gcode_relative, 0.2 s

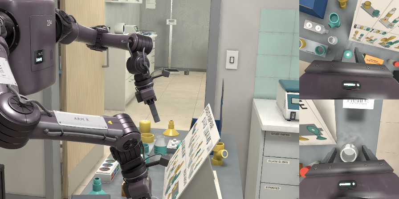R 504 -135 910, 37 7 -93, 17 -99 0, 82. L 428 321 1065, 33 9 -94, 26 -97 0, 34. Base. Camera 675 -1165 1471, -18 96 -22, 98 19 3

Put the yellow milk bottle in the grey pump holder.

T1 G91 G1 X0.0 Y0.0 Z0.0 A0.0 B0.0 C0.0 S44.0
